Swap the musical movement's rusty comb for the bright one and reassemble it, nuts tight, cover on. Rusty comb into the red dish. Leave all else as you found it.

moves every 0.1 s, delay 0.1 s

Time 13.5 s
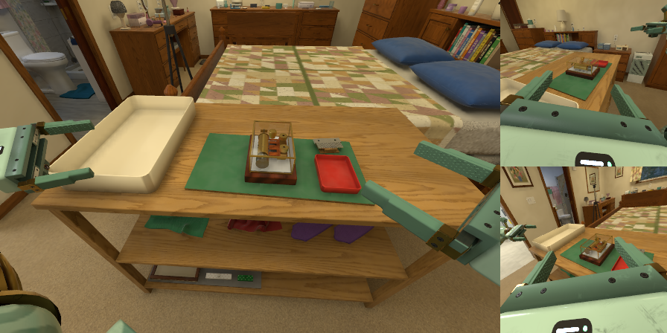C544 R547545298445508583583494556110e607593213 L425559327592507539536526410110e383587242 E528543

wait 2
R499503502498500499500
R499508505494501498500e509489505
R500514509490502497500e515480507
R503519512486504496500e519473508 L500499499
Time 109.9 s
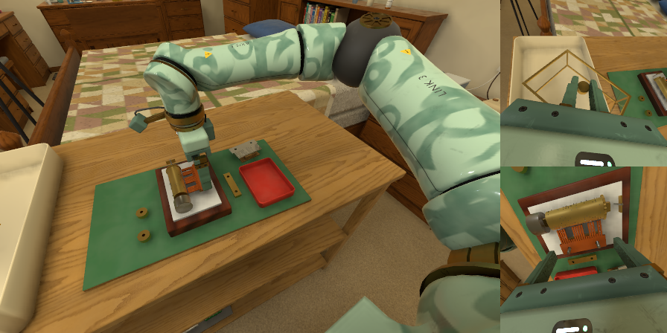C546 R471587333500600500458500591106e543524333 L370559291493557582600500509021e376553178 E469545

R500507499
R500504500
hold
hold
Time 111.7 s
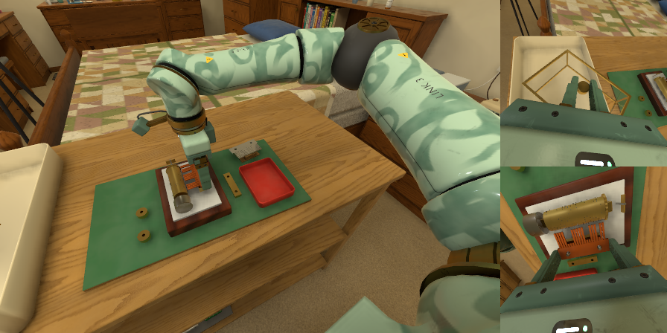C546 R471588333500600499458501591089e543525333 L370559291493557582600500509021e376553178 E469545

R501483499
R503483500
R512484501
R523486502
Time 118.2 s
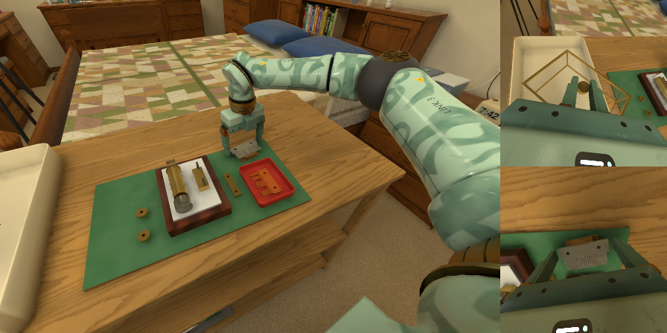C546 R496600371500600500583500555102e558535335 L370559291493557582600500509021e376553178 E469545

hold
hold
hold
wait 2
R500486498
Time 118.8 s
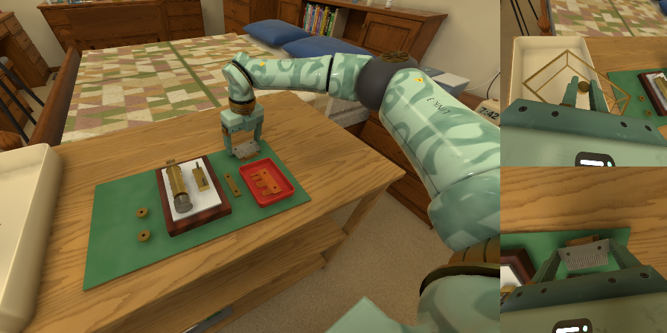C546 R496600371500600500583500555089e558536335 L370559291493557582600500509021e376553178 E469545

R497472495500503500500
R491463487500518500500
R485463478500535500500
R481468472500543500500
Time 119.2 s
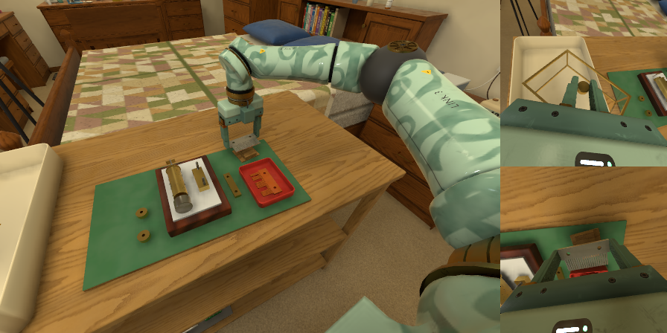C546 R494591369499600500589500546089e558531334 L370559291493557582600500509021e376553178 E469545

R479473468500546500500
R477482464499546500500
R474488462499547500500
R472495459499547500500
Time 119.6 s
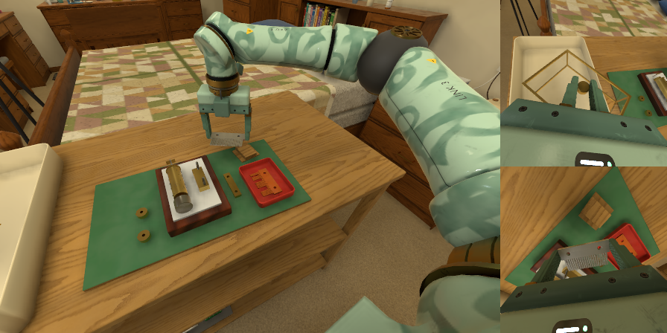C546 R485580356500600501599500483089e554527334 L370559291493557582600500509021e376553178 E469545

R472499459500547500500
R473501459500546500500
R475502462500542500500
R483507473499529500500
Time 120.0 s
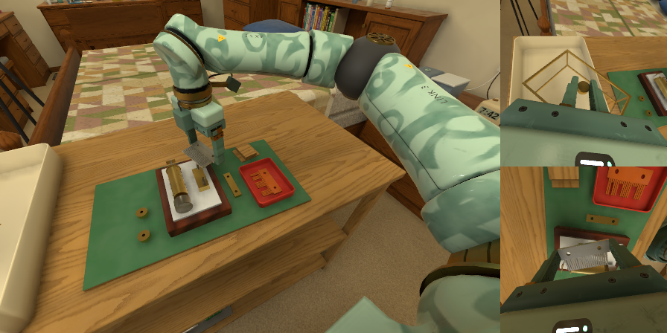C546 R473579339500600501566500425089e545530334 L370559291493557582600500509021e376553178 E469545

R491512486500516501500
R497509495
hold
R501499499500500500500
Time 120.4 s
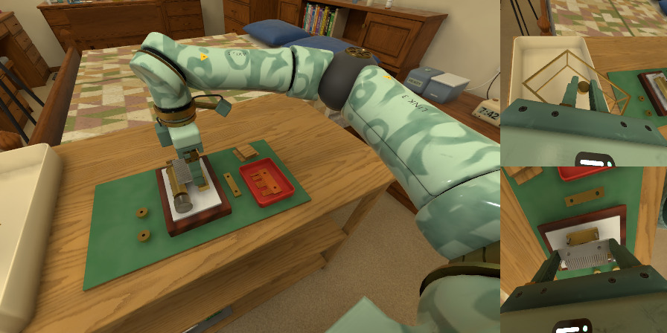C546 R468583332500600501542500409089e540534333 L370559291493557582600500509021e376553178 E469545

R501499500
hold
hold
hold
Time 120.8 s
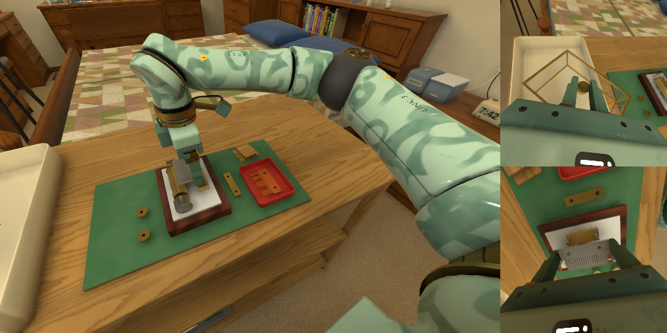C546 R468583332500600501542500409089e540534333 L370559291493557582600500509021e376553178 E469545

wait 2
R502499500
R504500501
R505501501
R506501501
R506501502
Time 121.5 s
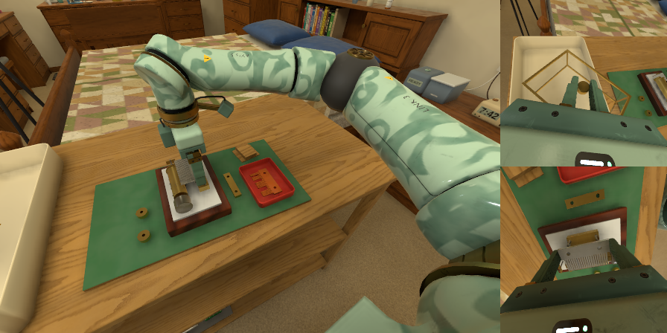C546 R469584332500600501542500409089e541534334 L370559291493557582600500509021e376553178 E469545

R505501502
R504502501
R502504500
R501505499
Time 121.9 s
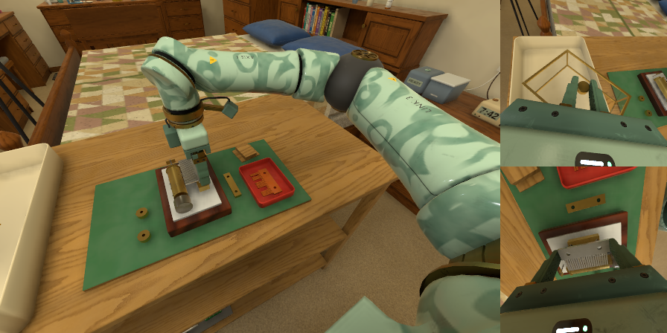C546 R471585333500600501542500409089e543535334 L370559291493557582600500509021e376553178 E469545

R501505499
R501505499
R500505499
R500504499500499500500
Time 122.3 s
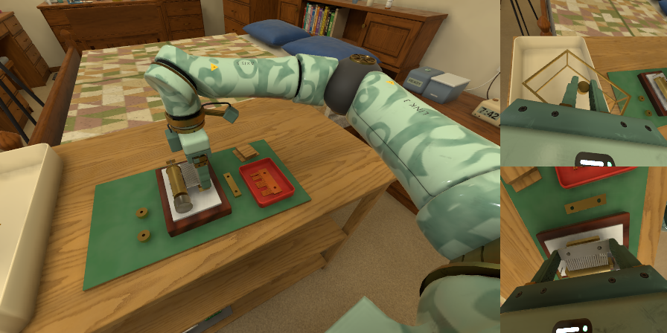C546 R471587333500600500542500409089e543536334 L370559291493557582600500509021e376553178 E469545

R500504500
R501505500
R501505499
R501505499
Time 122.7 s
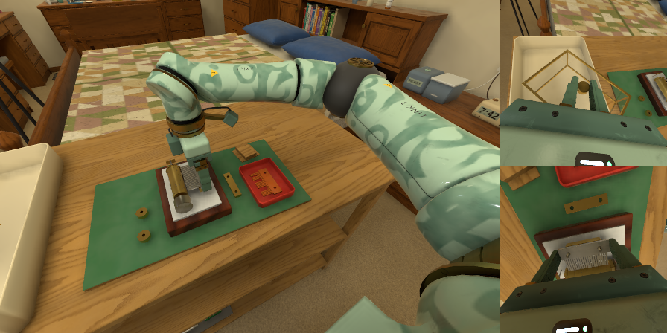C546 R471590333500600500543500410089e543538334 L370559291493557582600500509021e376553178 E469545

R500504500
R500503500
hold
hold
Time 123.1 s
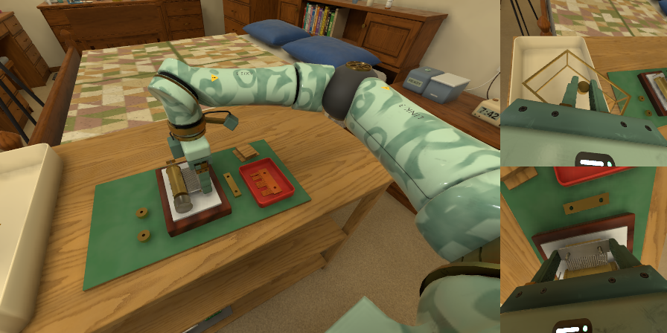C546 R471592333500600500543500410089e543539334 L370559291493557582600500509021e376553178 E469545

R501500499500500500513
hold
hold
hold
R501493500
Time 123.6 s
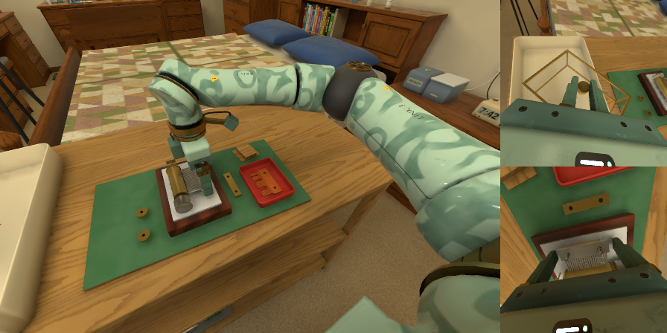C546 R471592333501600500543500410102e543539334 L370559291493557582600500509021e376553178 E469545

R501482500
R508472501
R522469503500500500497
R533477505
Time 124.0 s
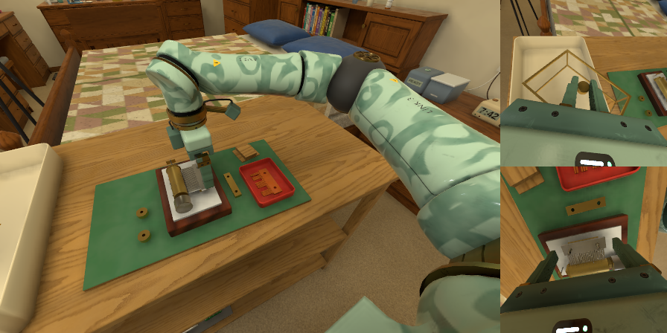C546 R473584333500600501543500410102e544536334 L370559291493557582600500509021e376553178 E469545

R537496506499500500500
R532513505
R521524503
R511526501
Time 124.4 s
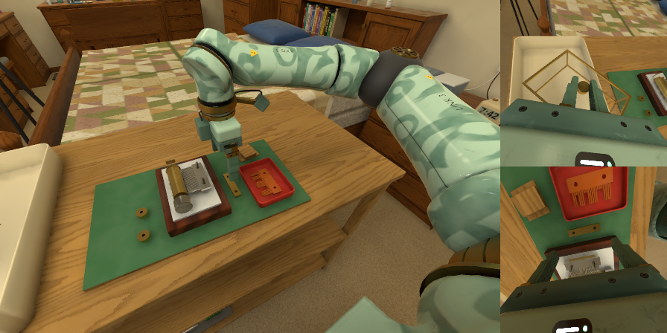C546 R487584336500600500543500410099e558534335 L370559291493557582600500509021e376553178 E469545

R504524500
R501518500
R501509499
hold
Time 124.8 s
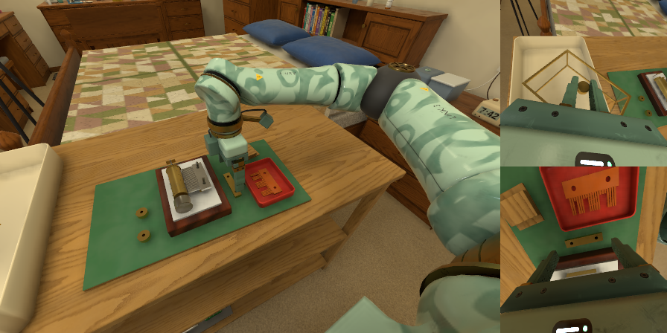C546 R489593336500600500543499410099e560540335 L370559291493557582600500509021e376553178 E469545

hold
hold
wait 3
R500507500
R500514500
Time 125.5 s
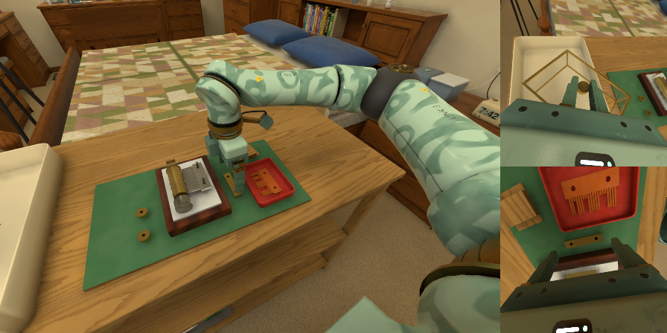C546 R489593336500600500543500410099e561540335 L370559291493557582600500509021e376553178 E469545

R501517500
R501515499500500501500
R501512499
R500509499
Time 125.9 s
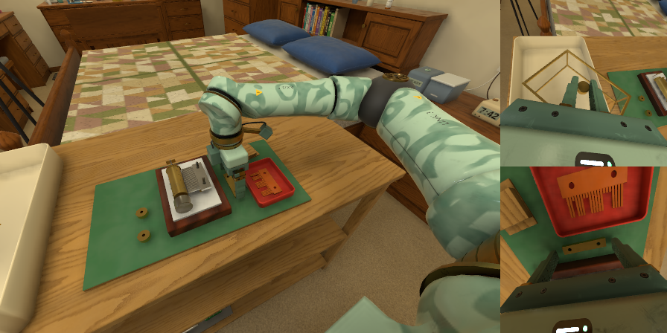C546 R489600336500600500543500410099e561544335 L370559291493557582600500509021e376553178 E469545

R500506500
R500503500
hold
R501500499
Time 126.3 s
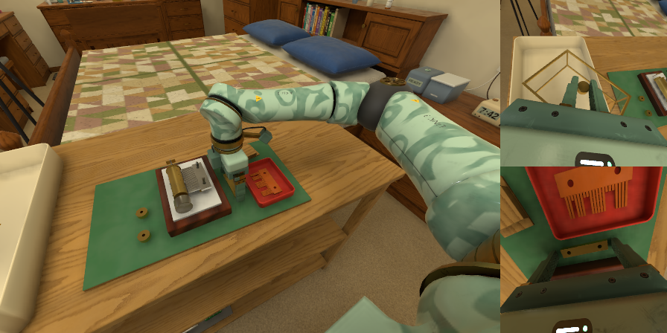C546 R488603336500600500543500410099e561546334 L370559291493557582600500509021e376553178 E469545

R501500499500500500475
hold
hold
hold
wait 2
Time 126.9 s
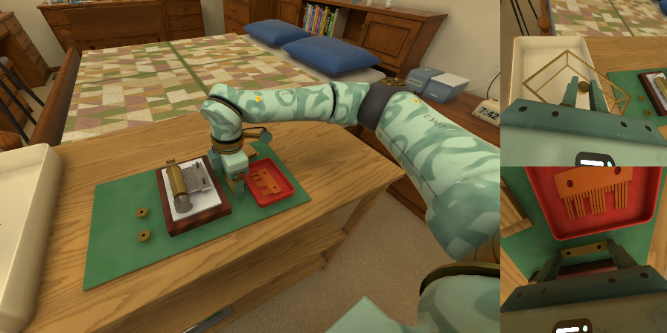C546 R489603336500600500543500410083e561546334 L370559291493557582600500509021e376553178 E469545

R500488499
R500475499
R498461499
R495454499
